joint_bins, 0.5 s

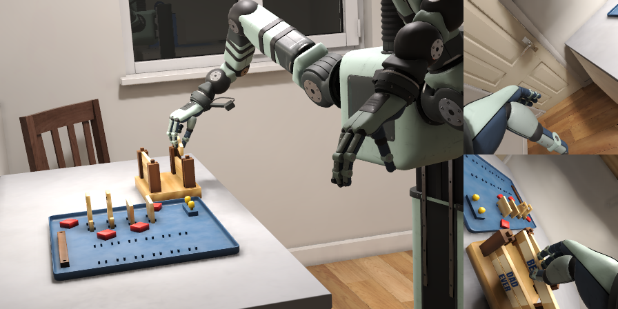R joints 157 52 -92 86 -76 -10 -54, 258 -643 131, 20 -7 -98, 98 3 20, 8, tips 11 31 106, 21 57 107, 3 47 105, -8 34 56. L joints 155 -13 -59 120 -56 -13 -13, 437 351 266, 0 0 -100, -100 0 0, 81, tips 13 10 103, 18 -89 104, 3 -89 105, -11 -90 102. Torso joints 683. Base. Camera 1144 1218 554, -48 -85 -22, -86 50 -7

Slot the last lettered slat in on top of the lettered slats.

117 122 134 121 132 113 131 0 128 128 128 128 128 128 128 128 128 128 128 128 128 128 128 128 128 128 128 255 128 128 128 128 128 128 128 128 128 128 128 128 128 128 128 128
